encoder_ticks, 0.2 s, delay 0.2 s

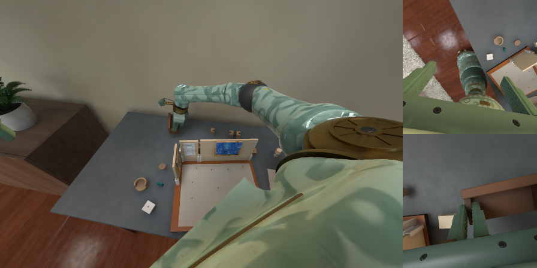R joints 70 40 -83 62 108 -68 -19, 583 -284 107, 18 26 -95, 83 -56 0, 10. L joints 134 33 -110 97 158 -109 94, 435 152 471, 0 0 -100, 0 -100 0, 110. Torso joints 414. Base. Head -41 49. Camera 101 -51 649, 50 -43 -75, -65 -76 0
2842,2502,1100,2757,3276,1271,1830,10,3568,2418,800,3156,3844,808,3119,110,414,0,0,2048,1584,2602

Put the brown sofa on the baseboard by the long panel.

2955,2580,1077,2989,3251,1182,2159,0,3568,2418,800,3156,3844,808,3119,110,414,0,0,2048,1585,2602
